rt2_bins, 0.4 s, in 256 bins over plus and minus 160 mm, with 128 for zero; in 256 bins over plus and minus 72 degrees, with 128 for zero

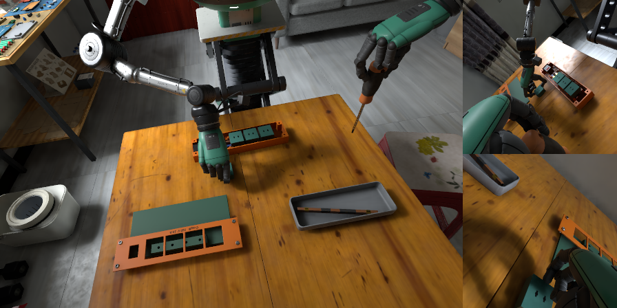R 460 -133 692, 0 0 -100, 100 4 0, 24, tips 16 20 106, 16 74 107, 6 43 72, -10 40 64, -21 39 58. L 440 224 928, 4 -4 -100, 12 99 -3, 24, tips 14 -27 124, 23 -65 125, 6 -67 126, -10 -43 56, -21 -38 54. Base. Camera 856 -111 1237, -64 1 -77, 13 99 -10

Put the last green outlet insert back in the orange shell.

0 127 128 148 128 128 128 231 128 129 128 128 127 128 128 128 126 128 128 125 129 129 125 128 128 128 128 128 128 230 128 128 128 128 128 128 128 128 128 128 128 128 128 128 128 128 128 128
